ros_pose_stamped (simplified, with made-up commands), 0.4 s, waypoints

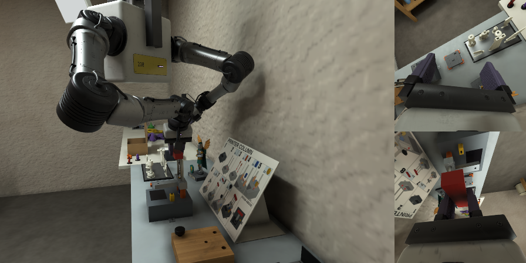R 246 -76 278, -29 29 -91, -71 -70 0, 27. L 57 277 322, -65 -40 -64, -20 91 -37, 94. Camera 725 -807 505, -46 87 -18, 88 47 0
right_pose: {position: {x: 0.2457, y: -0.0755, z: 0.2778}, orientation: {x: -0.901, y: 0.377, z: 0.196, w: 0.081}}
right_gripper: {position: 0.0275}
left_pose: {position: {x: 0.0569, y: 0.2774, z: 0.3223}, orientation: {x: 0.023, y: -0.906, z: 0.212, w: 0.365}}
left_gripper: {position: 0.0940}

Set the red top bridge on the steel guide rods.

right_pose: {position: {x: 0.2143, y: -0.0015, z: 0.2812}, orientation: {x: -0.897, y: 0.387, z: 0.198, w: 0.083}}
right_gripper: {position: 0.0004}
left_pose: {position: {x: 0.0571, y: 0.2776, z: 0.3223}, orientation: {x: 0.025, y: -0.906, z: 0.213, w: 0.364}}
